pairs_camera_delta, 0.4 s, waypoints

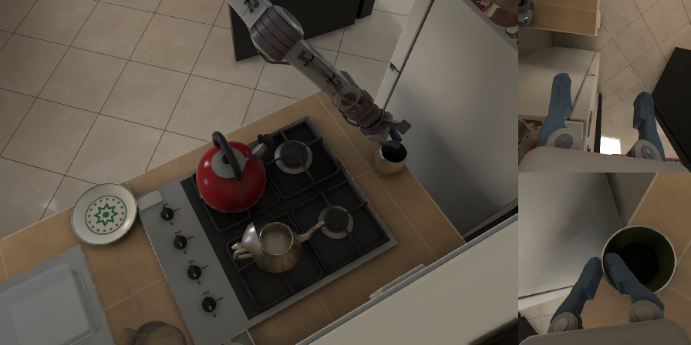R 356 -80 1063, 69 45 57, -33 89 -30, 3. L 246 -518 859, -9 49 87, -34 -83 44, 72. Base. Camera 993, -2 -43 -90

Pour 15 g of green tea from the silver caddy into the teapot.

R: position x=+0 y=-3 z=-5 rotation rx=-0.1 ry=+0.0 rz=+0.0 grip=-3
